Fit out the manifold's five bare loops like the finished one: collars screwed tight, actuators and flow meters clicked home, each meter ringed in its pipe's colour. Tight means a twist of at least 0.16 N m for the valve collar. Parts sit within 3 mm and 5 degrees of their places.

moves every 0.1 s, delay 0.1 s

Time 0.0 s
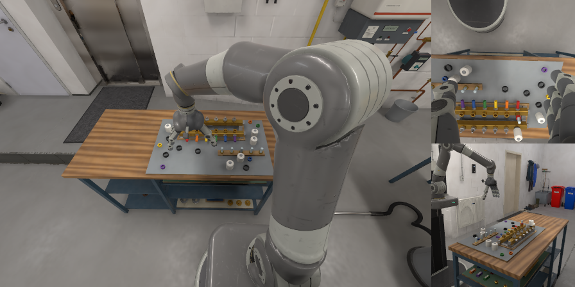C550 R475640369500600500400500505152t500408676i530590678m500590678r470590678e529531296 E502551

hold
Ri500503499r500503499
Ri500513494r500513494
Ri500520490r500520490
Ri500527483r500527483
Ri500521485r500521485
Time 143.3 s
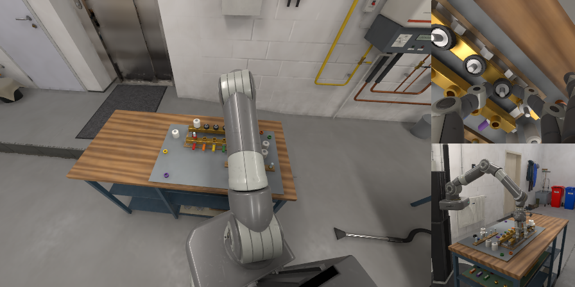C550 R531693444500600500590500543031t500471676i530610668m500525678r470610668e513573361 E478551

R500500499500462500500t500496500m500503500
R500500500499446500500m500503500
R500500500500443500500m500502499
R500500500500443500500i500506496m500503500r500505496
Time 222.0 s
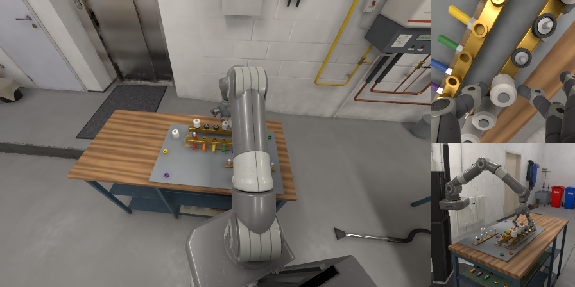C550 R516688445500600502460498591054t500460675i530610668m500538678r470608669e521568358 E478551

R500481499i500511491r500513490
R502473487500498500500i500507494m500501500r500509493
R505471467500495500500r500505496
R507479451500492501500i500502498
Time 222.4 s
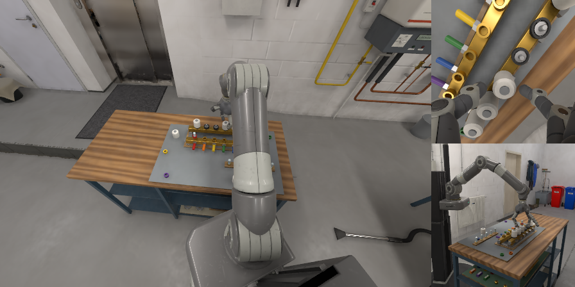C550 R516680441500600503458497590056t500459675i530623658m500539678r470623658e522559351 E478551

R509494441500490501500
R509507438499489500500
R509513437499489500500
R508515437499489500500i500501500
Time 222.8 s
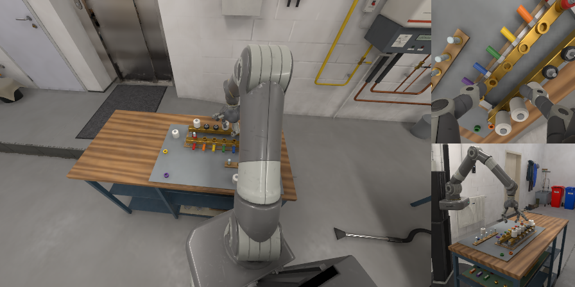C550 R520678415498600504444496583057t500459675i530624657m500539678r470624657e526544335 E478551

R509516437499489500500
R509516439499489500500
R508517439498490500500
R508517439498490500500
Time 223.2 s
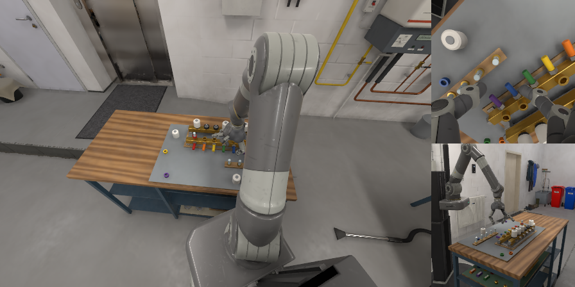C550 R524685388498600503431496572057t500459675i530625657m500539678r470624657e529537324 E478551

R508518439499489500500
R507518448500491500500
R505515463499494500500
R503510479499497499500
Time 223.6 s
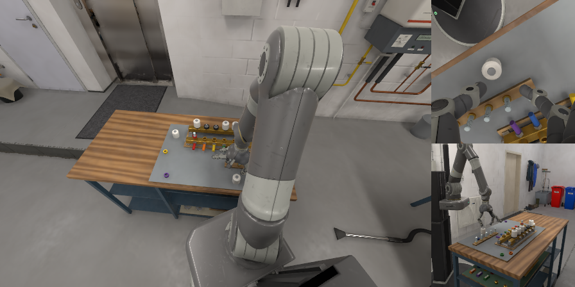C550 R526693363497600503421496561057t500459675i530625657m500539678r470624657e531535319 E478551

hold
R500501498499500500500
hold
hold
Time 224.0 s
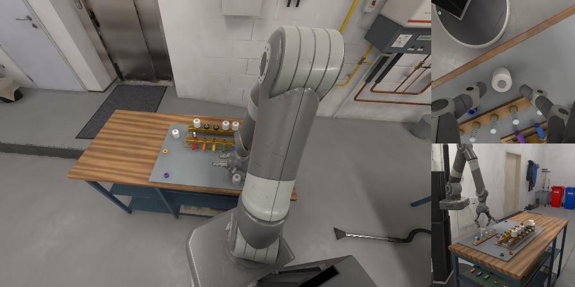C550 R527695360498600502420497560057t500459675i530625657m500539678r470624657e531535320 E478551

R501510501
R502520501500499500500
R502523502
R501519501
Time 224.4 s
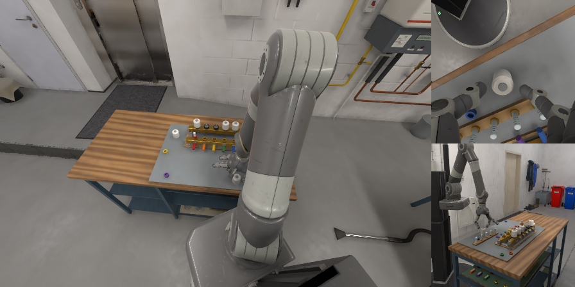C550 R528701360498600501419497559057t500459675i530625657m500539678r470624657e532539327 E478551

R500514499t500504500i500499501m500494499r500499500
R499509500t500503500i500499500m500497500r500500499
R500504500t500510500i500499500m500490500
R500501500t500504499i500499500m500493499r500503497
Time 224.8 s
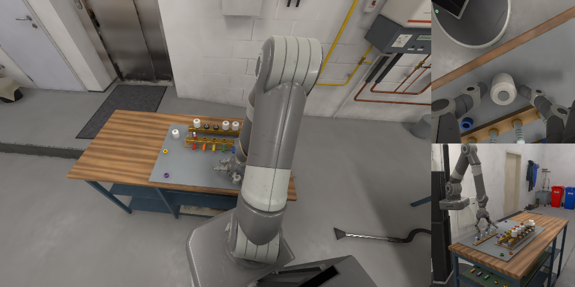C550 R527706360498600501419497559050t500462675i530623658m500536678r470620661e532542332 E478551

Rt500514497i500496503m500479494r500501499
R500499500t500504501i500502499m500496501r500505495
R500498500t500506499i500500501m500492499r500505496
R500495500t500516495i500496504m500477492r500502498
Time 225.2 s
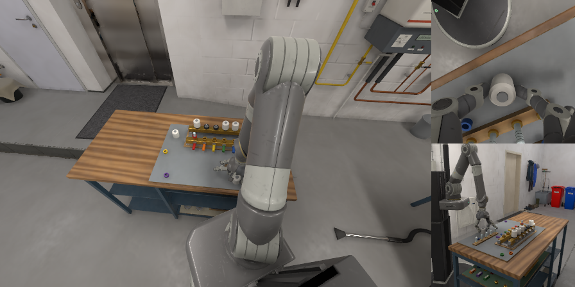C550 R528706360498600501419497559039t500467676i530624658m500529678r470618662e532542331 E478551

R500491500t500525491i500493506m500462483r500497502
R500488500t500523492i500492506m500465485r500493505
R500485500t500525491i500492506m500463484r500494504
R500485500t500524492i500492506m500464485r500498502
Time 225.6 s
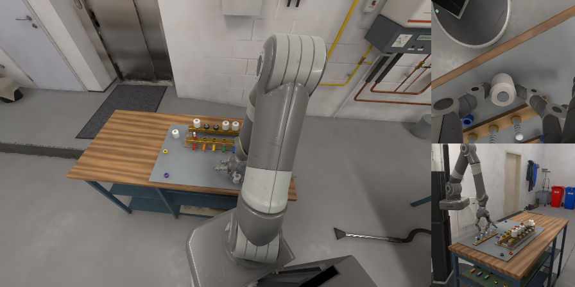C550 R528702360498600502419497559036t500469675i530616664m500528677r470610669e532539326 E478551

R500491500i500492505m500465485r500501500
Rt500523492i500492505
R500500500i500494504m500466486
Ri500493504r500499500
